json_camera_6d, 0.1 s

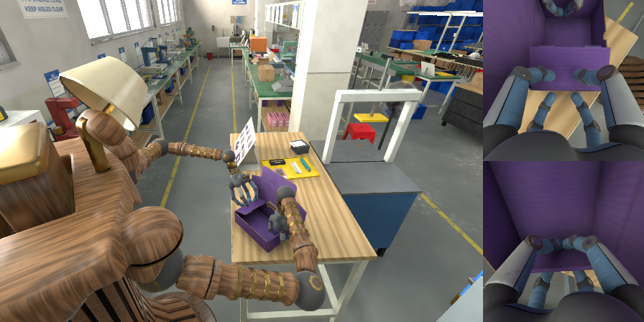R 207 392 1199, 3 85 53, 98 7 -16, 7, tips 0 -13 176, 12 -3 176, -3 13 176, -14 3 177. L 38 234 1332, 40 92 3, -19 11 -98, 55, tips 0 38 179, 36 0 178, 0 -37 179, -37 0 179. Base. Camera 1019, 0 -84 -54
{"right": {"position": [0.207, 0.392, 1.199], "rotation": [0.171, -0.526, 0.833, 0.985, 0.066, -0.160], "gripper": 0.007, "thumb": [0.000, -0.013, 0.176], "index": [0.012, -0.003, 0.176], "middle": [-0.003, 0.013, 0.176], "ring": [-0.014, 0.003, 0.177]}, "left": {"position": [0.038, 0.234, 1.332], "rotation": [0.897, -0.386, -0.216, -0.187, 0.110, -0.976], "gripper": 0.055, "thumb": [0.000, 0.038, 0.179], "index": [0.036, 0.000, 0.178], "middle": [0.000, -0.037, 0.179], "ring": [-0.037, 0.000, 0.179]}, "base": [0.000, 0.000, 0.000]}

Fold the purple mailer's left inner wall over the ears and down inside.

{"right": {"position": [0.207, 0.393, 1.200], "rotation": [0.175, -0.523, 0.834, 0.984, 0.066, -0.165], "gripper": 0.000, "thumb": [-0.005, 0.011, 0.160], "index": [-0.022, 0.019, 0.147], "middle": [0.010, -0.028, 0.139], "ring": [0.022, -0.020, 0.146]}, "left": {"position": [0.041, 0.238, 1.332], "rotation": [0.941, -0.274, -0.199, -0.143, 0.212, -0.967], "gripper": 0.055, "thumb": [0.000, 0.038, 0.179], "index": [0.038, 0.001, 0.179], "middle": [0.000, -0.037, 0.179], "ring": [-0.037, 0.000, 0.178]}, "base": [0.000, 0.000, 0.000]}
